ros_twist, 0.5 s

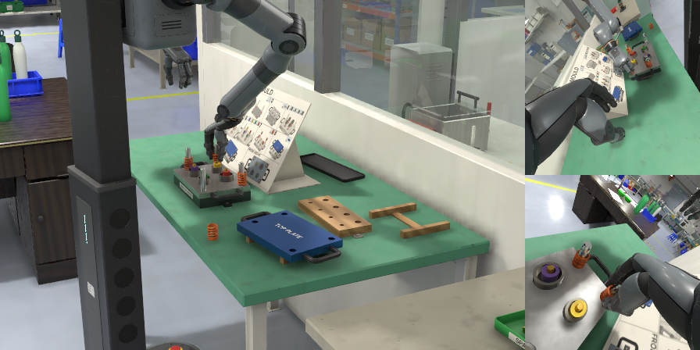R 321 115 80, -2 -1 -100, -14 99 -1, 19, tips 17 27 124, 25 62 126, 6 63 124, -14 43 56. L 358 423 254, -1 1 -100, -25 97 2, 43, tips 17 -17 124, 26 -76 125, 6 -76 125, -13 -40 66. Base. Camera -883 -1887 828, 54 78 -33, 82 -57 -1

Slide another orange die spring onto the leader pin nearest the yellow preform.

right_twist: {linear: {x: 0.000, y: 0.000, z: 0.003}, angular: {x: 0.00, y: 0.00, z: 0.00}}
right_gripper: {position: 0.026}
right_thumb: {thumb_x: -0.005, thumb_y: -0.036, thumb_z: 0.007}
right_index: {index_x: 0.002, index_y: 0.026, index_z: 0.006}
right_middle: {middle_x: 0.000, middle_y: 0.017, middle_z: 0.004}
right_ring: {ring_x: 0.000, ring_y: 0.000, ring_z: 0.000}
left_twist: {linear: {x: 0.000, y: 0.000, z: 0.000}, angular: {x: 0.00, y: 0.00, z: 0.00}}
left_gripper: {position: 0.043}
left_thumb: {thumb_x: 0.000, thumb_y: 0.000, thumb_z: 0.000}
left_index: {index_x: 0.000, index_y: 0.000, index_z: 0.000}
left_middle: {middle_x: 0.000, middle_y: 0.000, middle_z: 0.000}
left_ring: {ring_x: 0.000, ring_y: 0.000, ring_z: 0.000}
cmd_vel: {linear: {x: 0.000, y: 0.000}, angular: {z: 0.000}}
